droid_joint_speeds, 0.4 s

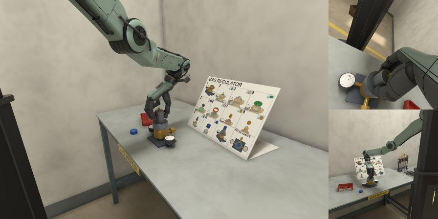R joints -56 42 35 23 -106 -141, 317 461 928, -1 0 -100, -95 -31 0, 35, tips 19 27 149, 31 82 150, 8 81 150, -13 51 68. Torso joints 833. Base. Camera 365 -385 1235, -3 95 -31, 100 1 -6

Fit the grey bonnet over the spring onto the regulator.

[0.03, -0.04, 0.07, 0.07, 0.03, 0.14, 0.83, 0.000, 0.000, 0.000, 0.000, 0.000, 0.000, 0.000, 0.000, 0.000, 0.000, 0.000, 0.000, 0.000, 0.000, 0.000, 0.000]
